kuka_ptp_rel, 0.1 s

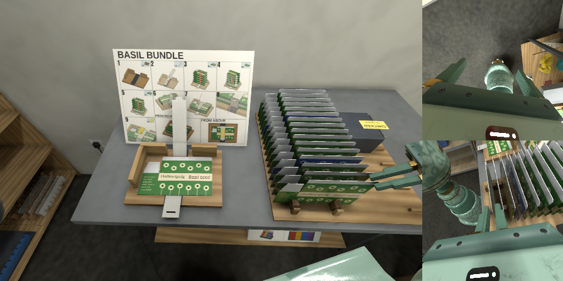R joints 103 120 -115 109 -71 88 -124, 242 -439 139, 22 75 -62, 96 -28 0, 13. L joints 67 8 78 95 60 141 69, 309 586 102, -6 -5 -100, 67 -74 0, 110. Torso joints 353. Base. Head -15 50. Camera 135 -20 535, 62 -17 -77, -26 -97 0

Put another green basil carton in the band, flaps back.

R: PTP_REL {A1 0.01, A2 -0.49, A3 -1.27, A4 -0.64, A5 0.57, A6 -1.02, A7 -0.72}
L: PTP_REL {A1 0.26, A2 0.01, A3 0.01, A4 0.07, A5 -0.25, A6 0.00, A7 -0.15}
SET_torso({t1 -1.2})
